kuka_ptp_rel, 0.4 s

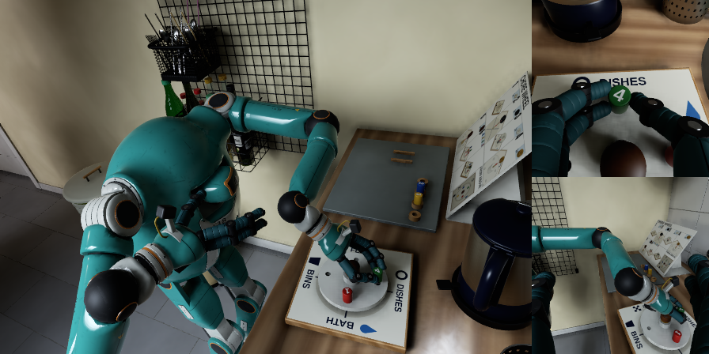R joints 31 56 32 122 130 -72 65, 344 -217 353, 22 97 -7, 98 -22 4, 126, tips 0 -75 146, 12 74 147, -12 74 147. L joints 98 24 -78 93 -142 86 3, 576 -65 85, 76 0 -65, -1 -100 -1, 16, tips 0 17 145, 12 -17 146, -12 -16 146. Torso joints 471. Base. Camera 686 -606 777, -43 68 -59, 89 44 -15

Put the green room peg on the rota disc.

L: PTP_REL {A1 -0.50, A2 -0.62, A3 -0.51, A4 -0.88, A5 -0.32, A6 -0.40, A7 0.01}
L: GRIP(1.4)
